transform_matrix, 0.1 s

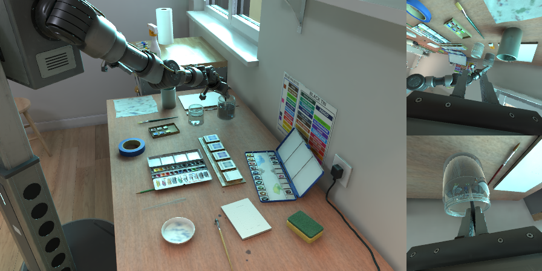R 801 -316 113, 69 -12 -72, 17 99 0, 6. L 582 104 222, 12 -87 -47, 98 18 -9, 26. Base. Camera -455 -1044 786, 70 48 -53, 57 -82 0
right matrix: -0.707 0.171 0.686 0.801 0.121 0.985 -0.121 -0.316 -0.697 -0.003 -0.717 0.113; gripper: 0.006
left matrix: -0.167 0.979 0.118 0.582 0.449 0.182 -0.875 0.104 -0.878 -0.093 -0.470 0.222; gripper: 0.026
base: 0.000 0.000 0.000

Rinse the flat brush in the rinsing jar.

right matrix: -0.708 0.171 0.685 0.801 0.123 0.985 -0.119 -0.330 -0.696 0.000 -0.718 0.114; gripper: 0.000
left matrix: -0.167 0.979 0.118 0.582 0.450 0.182 -0.874 0.104 -0.877 -0.093 -0.471 0.222
